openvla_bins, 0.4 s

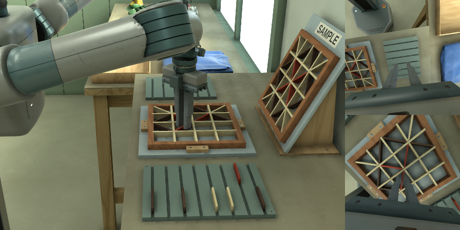R 33 23 1276, 0 90 43, 74 29 -61, 18. L 7 -246 1546, 0 90 43, -4 -43 90, 30. Camera 602, 0 -90 -43

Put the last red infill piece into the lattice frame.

148 129 89 128 100 114 35 128 128 128 128 128 128 60
